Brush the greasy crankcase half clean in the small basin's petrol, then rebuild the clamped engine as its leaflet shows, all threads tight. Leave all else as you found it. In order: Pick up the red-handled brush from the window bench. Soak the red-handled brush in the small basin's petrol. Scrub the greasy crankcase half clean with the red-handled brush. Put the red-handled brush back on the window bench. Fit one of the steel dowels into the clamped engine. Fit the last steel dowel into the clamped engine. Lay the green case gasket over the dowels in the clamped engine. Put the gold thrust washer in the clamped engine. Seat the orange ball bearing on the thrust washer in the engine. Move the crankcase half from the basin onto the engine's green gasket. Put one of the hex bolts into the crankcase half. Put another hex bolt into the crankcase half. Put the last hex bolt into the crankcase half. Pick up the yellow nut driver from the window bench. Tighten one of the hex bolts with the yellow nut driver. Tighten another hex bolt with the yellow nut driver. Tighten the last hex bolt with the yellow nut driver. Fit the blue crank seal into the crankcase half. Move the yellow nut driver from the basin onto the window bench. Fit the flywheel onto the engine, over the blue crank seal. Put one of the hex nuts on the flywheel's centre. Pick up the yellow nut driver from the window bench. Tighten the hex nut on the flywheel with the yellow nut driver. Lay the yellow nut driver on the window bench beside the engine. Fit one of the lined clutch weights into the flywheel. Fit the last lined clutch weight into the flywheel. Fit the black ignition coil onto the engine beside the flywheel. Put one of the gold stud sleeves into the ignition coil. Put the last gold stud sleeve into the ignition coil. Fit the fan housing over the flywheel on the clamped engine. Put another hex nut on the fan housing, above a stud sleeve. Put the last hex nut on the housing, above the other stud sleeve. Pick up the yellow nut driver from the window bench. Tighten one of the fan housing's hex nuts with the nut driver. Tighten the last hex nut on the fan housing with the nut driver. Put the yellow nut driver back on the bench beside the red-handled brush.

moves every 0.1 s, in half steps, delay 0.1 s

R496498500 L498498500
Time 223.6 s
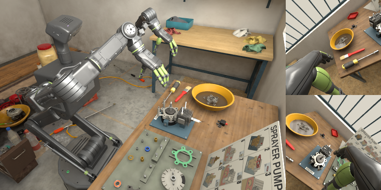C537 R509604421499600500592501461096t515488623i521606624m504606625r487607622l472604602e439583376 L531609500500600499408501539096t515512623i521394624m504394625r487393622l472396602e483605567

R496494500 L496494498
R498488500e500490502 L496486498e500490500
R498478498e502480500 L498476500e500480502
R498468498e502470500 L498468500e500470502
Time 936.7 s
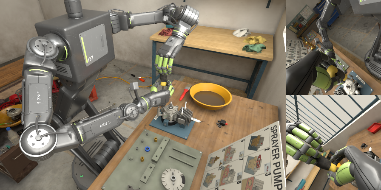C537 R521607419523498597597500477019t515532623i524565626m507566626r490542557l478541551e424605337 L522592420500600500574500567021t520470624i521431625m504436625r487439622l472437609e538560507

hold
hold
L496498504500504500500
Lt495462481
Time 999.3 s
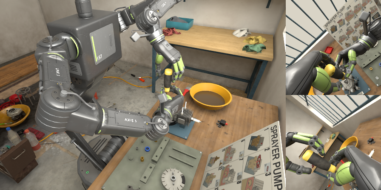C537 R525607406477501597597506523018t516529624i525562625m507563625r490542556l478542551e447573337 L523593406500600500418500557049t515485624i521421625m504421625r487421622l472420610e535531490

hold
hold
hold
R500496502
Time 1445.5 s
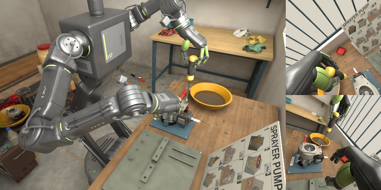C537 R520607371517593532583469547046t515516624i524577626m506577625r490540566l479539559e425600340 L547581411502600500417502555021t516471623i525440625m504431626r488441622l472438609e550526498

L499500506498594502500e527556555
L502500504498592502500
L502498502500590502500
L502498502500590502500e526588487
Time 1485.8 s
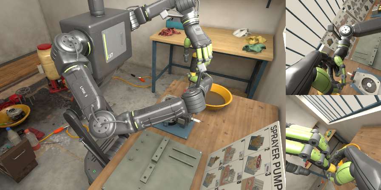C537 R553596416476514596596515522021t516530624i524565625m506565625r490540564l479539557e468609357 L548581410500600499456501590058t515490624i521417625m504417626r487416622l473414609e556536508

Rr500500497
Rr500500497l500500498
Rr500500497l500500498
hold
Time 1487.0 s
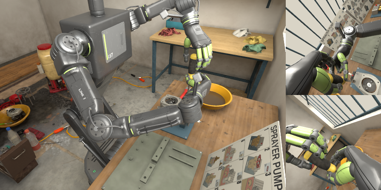C537 R550596412477504597597504523020t515530624i523565625m506565625r490542556l478541551e464614359 L548581410500600499456501590058t515490624i521417625m504417626r487416622l473414609e556536508

R493498493509500495500
Re500500500
R498498502
hold
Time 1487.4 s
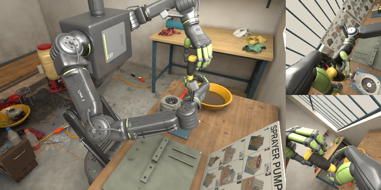C537 R549596409477499597597499523020t515530624i523565625m506565625r490542556l478541551e462616360 L548581410500600499456501590058t515490624i521417625m504417626r487416622l473414609e556536508

hold
L495498506t500494500i500506500m500505500r500505500l500504500
R500498500 L493498507
Lm500505500r500505500l500503500
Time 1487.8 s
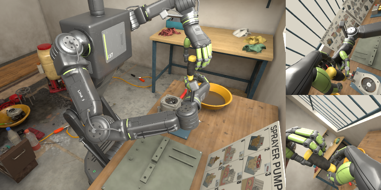C537 R549596409477499597597499523020t515530624i523565625m506565625r490542556l478541551e462616360 L547581411500600499456501590052t515487624i521420625m504419626r487419622l473417610e556536508

Lt500497500m500501500r500503500l500503500
L498498502t501488499i499506500m500503499
Lt500497499i499502500
Rt503533486i498483494m500483493r500501500l500501500 Lt500498500i500503500m500505500r500505500l500503500
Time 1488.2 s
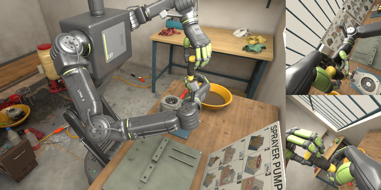C537 R549596409477499597597499523020t515530624i523565625m506565625r490542556l478541551e462616360 L547581411500600499456501590038t515478624i521426625m504423625r487422622l473421610e556536509

Rt505540480i497479492m499480490 Lt499499501i500504501r500506500l500503500
Rt505541480i497478492m499479490 Li500504500m500504500r500506500l500503500
Lt500497500i500505500m500505500r500506500l500504500
Lt500495500i500506500m500505500r500506500
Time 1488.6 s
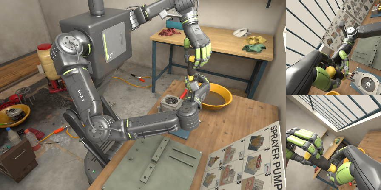C537 R549596409477499597597499523020t515530624i523565625m505565625r490543556l478542551e462616360 L547581411500600499456501590033t515477625i521430625m504428625r487429622l472424610e556536509

Lt500495500m500505500r500506500l500504500
Lt500496500i500499500m500505500r500506500l500504500
Lt500501500m500505500r500506500l500504500
Lt501484495i500511497m500503498r500503500l500509500
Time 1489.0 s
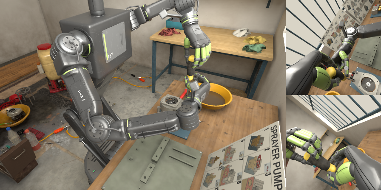C537 R549596409477499597597499523019t515530625i523564625m505564625r490543556l478542551e462616360 L547580411500600499456501590027t515474625i521432626m504433626r487437622l472429610e556536509

Rt505542479 Lt503471490i499518495m500506497
hold
Lt503471489i499518495m500508497
Li499519494m500509497
R496498502500512500500 L498498502500512500500t503471488
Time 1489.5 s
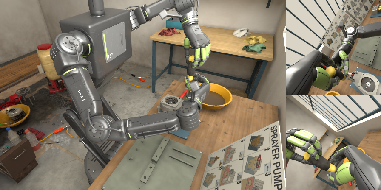C537 R549596409477499597597499523019t515530625i523564625m505564625r490543556l478542551e462616360 L547581411500600499456501590023t515471624i521433626m504433625r487439622l472438610e556536509

R494498501500528500500 L498498502500528500500t503470487i499520493m501510496e503510508
R492498503500538500500 L498498502500538500500t504468486i499521493
R492498503500542500500 L496498502500540500500i499522492m501511496
R494500503500540500500 L496498502500538500500t502464483i499524491m501512495
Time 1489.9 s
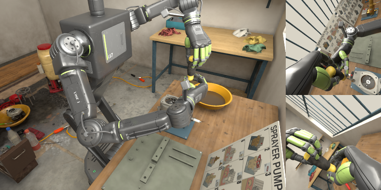C537 R549596409494499600600499506020t515530625i523564625m505564625r490543556l478542551e454619358 L547581411500600499473501596022t517470624i521433626m504433625r487439622l472438610e556538510

R498498504500534500500 L498496502500534500500t501462481i500526490
R500498504500522498500 L496496502500520500500
Rt504539480i497477490 Lt499463482
Lt498463482
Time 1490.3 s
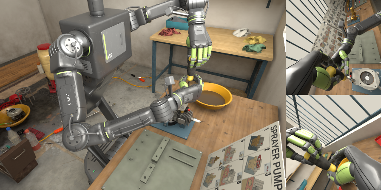C537 R548596409517498599599499483019t515531624i524565626m505565626r490543556l478542551e444620356 L547581411500600500495500600021t519469624i522434626m503434625r487439622l472438610e558542511

hold
R504498504500504500500 L496496502500504500500
R504498504500510500500e495492491 L496496502500508500500
R502498504500514500500 L496496502500514502500
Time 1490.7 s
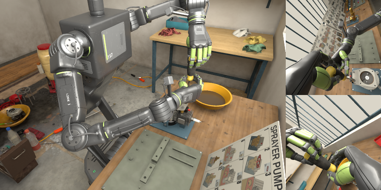C537 R548596409518498598598500482019t515531624i524565626m505565626r490543556l478542551e443620356 L547581411500600500497500600020t519469624i523434626m504434625r487439622l472438610e558543511

R502500504500518500500 L494496501500518502500
R502500502500522500500 L494496501498520500500t497463482
R502500502500522500500 L494496501498520500500
R504500502500520500500 L496496502500516500500
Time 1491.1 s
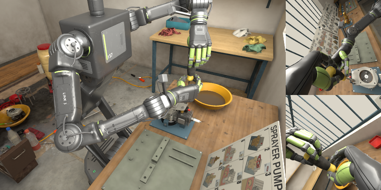C537 R548596409530498595595500470019t515530624i524565626m506565626r490543556l478542551e439618352 L547581412500600499509501600020t518469624i523434626m503434625r487439622l472438610e559545510

R504500502 L494496501500510500500
hold
hold
R504500502498512500500 L494496501500510502500t496464482m502512495
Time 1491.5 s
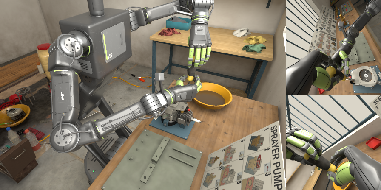C537 R548596409535498594594500465019t515530624i524565626m506565626r490543556l478542551e438615350 L547581412500600499514501599020t518469624i523434626m503434625r487439622l472438610e559546510

R504500504498520500500 L494496501500518502500
R504500504500524498500 L494496501500524500500
R504500504500528498500 L494496501500526500500
R504498504500528500500 L494496501500526500500e501506486
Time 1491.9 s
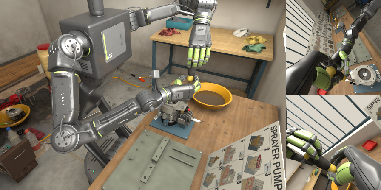C537 R547596409546498589589500454019t515530624i524565626m506565626r490543556l478542551e435619353 L547581412500600499527501596020t518470624i523435626m504434625r487439622l472438610e560548509

R506498503500524500500t504540481m500479488 L494496501500522500500
R506498501500516500500 L494496501500514500500
hold
hold
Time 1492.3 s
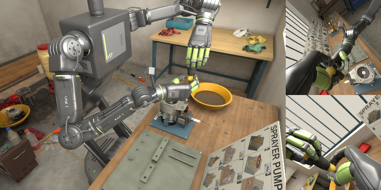C537 R547596409557498582582501443019t516530624i524564625m510565626r490543556l478542551e433631367 L547581412500600499538501593020t517470624i523435625m504434625r487439622l472438610e560549507

R506496503500512498500 L492496501500510500500
R504496504498520498500 L492496501500520500500
R501494506498526498500 L494496503500524502500t495463482
R501494506500528498500 L494496501500526502500
